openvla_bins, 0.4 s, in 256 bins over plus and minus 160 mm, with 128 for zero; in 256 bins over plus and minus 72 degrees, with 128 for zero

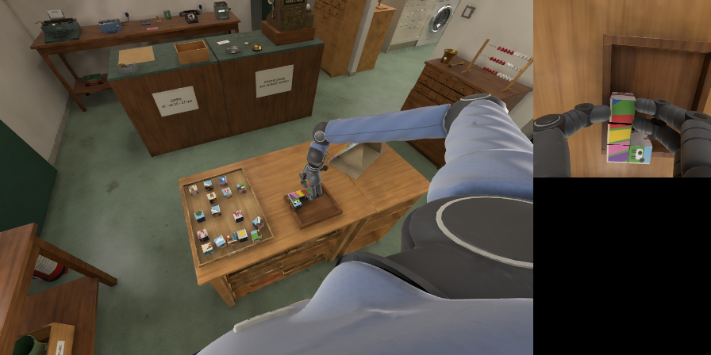R 210 71 1114, 0 64 77, 37 71 -60, 32, tips 0 -28 159, 15 27 161, -15 27 160. Base. Head -28 50. Camera 959, 0 -64 -77

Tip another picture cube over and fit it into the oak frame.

126 128 129 128 128 128 48 128 122 130 128 131 129 128 132 130 128 128 128 128 128
